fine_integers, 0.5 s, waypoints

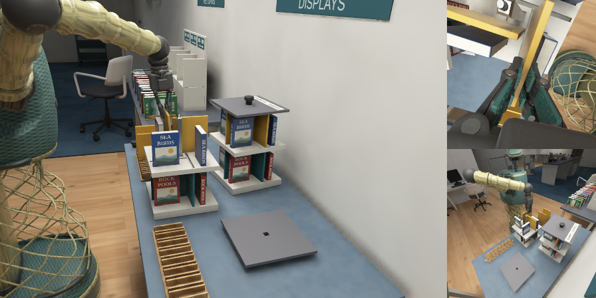R 578 -347 344, 8 -4 -100, -99 9 -8, 8. Base. Camera 275 -1562 725, 38 84 -39, 92 -40 4
57772,-34726,34377,-21021,22954,-1301,752,0,0,0

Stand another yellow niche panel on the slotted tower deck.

57762,-34681,33601,-20925,22858,-1603,0,4,-7,2
